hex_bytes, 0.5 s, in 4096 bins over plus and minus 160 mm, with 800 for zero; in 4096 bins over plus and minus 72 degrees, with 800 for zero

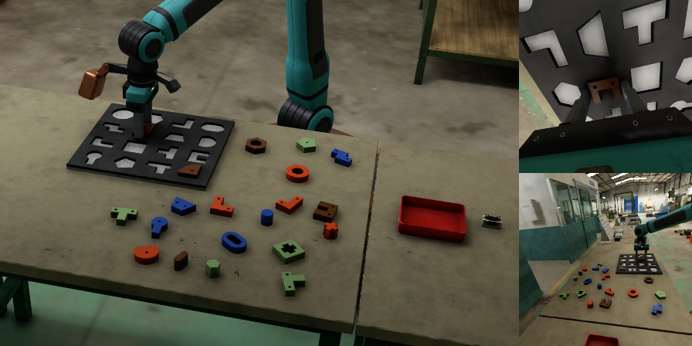R -223 1011 1719, 0 100 0, -19 0 -98, 56. Camera 1040, 3 55 84, 100 -6 0

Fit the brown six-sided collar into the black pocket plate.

A4F7CD670803800758772
